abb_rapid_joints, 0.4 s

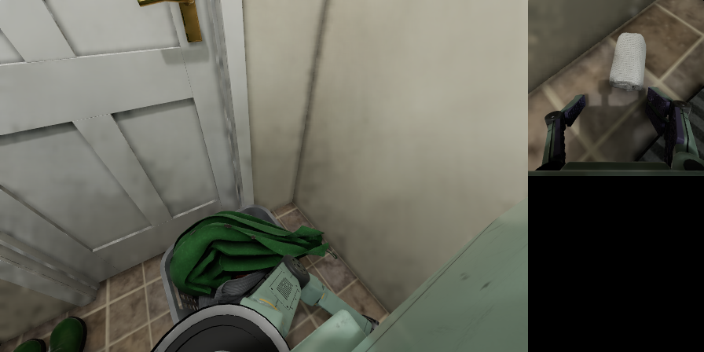R joints 49 43 116 73 152 26 -25, 23 -486 34, -39 -42 -82, -73 69 0, 95. Torso joints 294. Head -30 44. Camera 227 -41 1028, 62 -36 -69, -50 -87 0
MoveAbsJ [49.1,42.7,116.0,72.8,151.8,26.5,-25.5], vmax, fine, tool0;
g_MoveTo 95.0;
Set_torso [294.3];
Set_head [-30.1,44.0];

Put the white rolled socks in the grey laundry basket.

MoveAbsJ [59.2,49.2,118.9,67.9,138.4,19.2,-18.7], vmax, fine, tool0;
g_MoveTo 97.8;
